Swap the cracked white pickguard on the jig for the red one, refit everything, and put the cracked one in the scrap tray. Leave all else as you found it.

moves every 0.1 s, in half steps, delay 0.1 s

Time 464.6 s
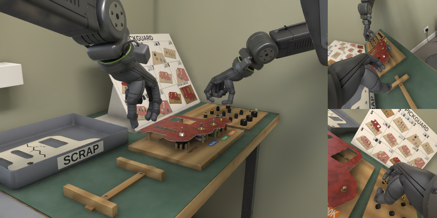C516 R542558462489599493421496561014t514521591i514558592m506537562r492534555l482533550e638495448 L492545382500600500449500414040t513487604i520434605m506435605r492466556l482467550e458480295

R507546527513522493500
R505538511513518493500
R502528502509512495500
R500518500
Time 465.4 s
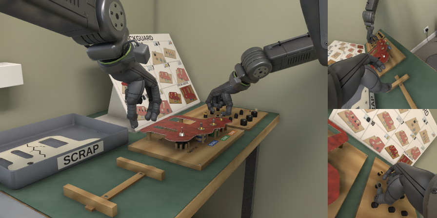C516 R544569471495600505432493573014t514521591i514558592m506537562r492534555l482533550e634502447 L492545382500600500449500414040t513487604i520434605m506435605r492466556l482467550e458480295

hold
R502504500
R502508500
R502510500
R502508500
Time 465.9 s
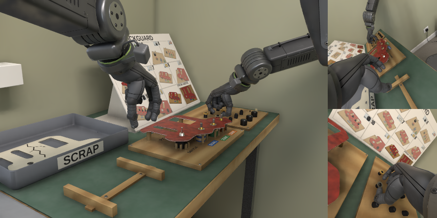C516 R544569471495600505432494573014t514521591i514558592m506537562r492534555l482533550e634502447 L492545382500600500449500414040t513487604i520434605m506435605r492466556l482467550e458480295

hold
hold
hold
Rt500505500i500495500
hold
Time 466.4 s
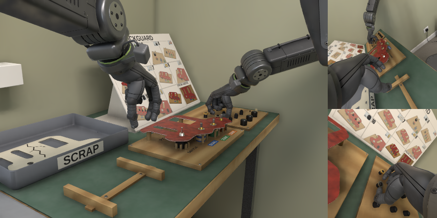C516 R544570472495600505432494573014t514521591i514558592m506537562r492534555l482533550e634502447 L492545382500600500449500414040t513487604i520434605m506435605r492466556l482467550e458480295

Ri501495500
Rt500502500i501494500
Ri501494500
Rt500502500i500494500
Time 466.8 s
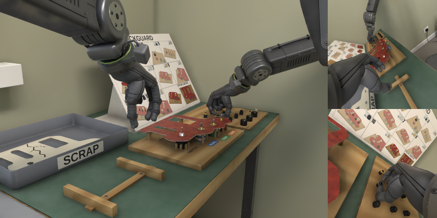C516 R544570472495600505432493573005t514526591i515551592m506537562r492534555l482533550e634502447 L492545382500600500449500414040t513487604i520434605m506435605r492466556l482467550e458480295

Rt500499499i500499499
Rt500501498i500497497m500500499r500500499l500500499
Rm500500497r500500497l500500498
R502494498t501503499i501496498
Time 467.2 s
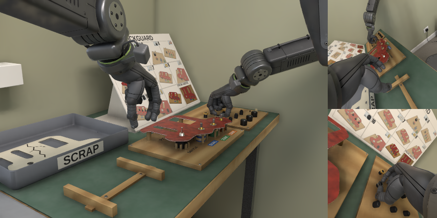C516 R544570472495600505432493573005t514525590i515549592m506537562r492534555l482533550e634502447 L492545382500600500449500414040t513487604i520434605m506435605r492466556l482467550e458480295

R502490498t500502500m500500497l500500498
R502486498m500500497r500500498l500500498
R500482498
R500476496
